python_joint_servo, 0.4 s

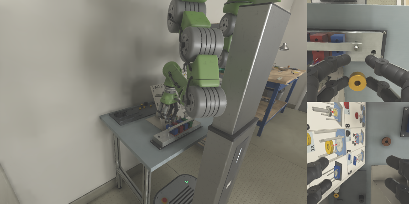R joints 30 -1 78 36 120 148 -90, 481 -433 284, 0 0 -100, -100 0 0, 81, tips 18 -49 147, 18 49 147, -18 49 147, -18 -49 147. L joints -28 -57 19 140 135 125 74, 162 157 152, 2 0 -100, 1 100 0, 20, tips 19 18 146, 18 -18 147, -18 -20 147, -18 19 147. Torso joints 837. Base. Camera -329 688 551, 69 -60 -40, -64 -77 4
right.servo_j([0.531, -0.023, 1.358, 0.633, 2.095, 2.578, -1.576])
right.gripper.move(0.081)
right.move_thumb(0.018, -0.049, 0.147)
right.move_index(0.018, 0.049, 0.147)
right.move_middle(-0.018, 0.049, 0.147)
right.move_ring(-0.018, -0.049, 0.147)
left.servo_j([-0.494, -1.003, 0.323, 2.446, 2.364, 2.180, 1.287])
left.gripper.move(0.020)
left.move_thumb(0.019, 0.018, 0.146)
left.move_index(0.018, -0.018, 0.147)
left.move_middle(-0.018, -0.020, 0.147)
left.move_ring(-0.018, 0.019, 0.147)
torso.move(0.837)
base.move(0.000, 0.000, 0.000)

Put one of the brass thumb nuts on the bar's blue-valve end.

right.servo_j([0.531, -0.024, 1.357, 0.634, 2.096, 2.577, -1.576])
right.gripper.move(0.082)
left.servo_j([-0.591, -1.001, 0.243, 2.416, 2.453, 2.119, 1.426])
left.move_index(0.018, -0.018, 0.146)
left.move_middle(-0.018, -0.010, 0.144)
left.move_ring(-0.018, 0.010, 0.144)
